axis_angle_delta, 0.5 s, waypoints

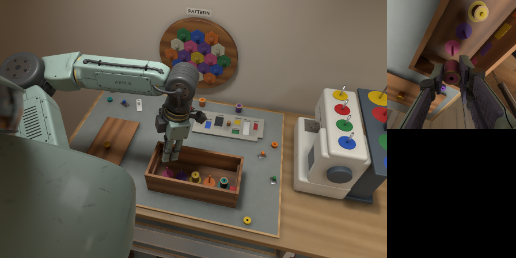R 525 -94 129, -11 17 -98, -84 -54 0, 22. Base. Camera 70 -277 788, 64 15 -76, 23 -97 0

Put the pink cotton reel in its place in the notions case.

position: -0.4 0.5 -0.2; rotation: 0.12 0.16 -0.98 2.5; gripper: 1.3
base: 0.0 0.0 0.0
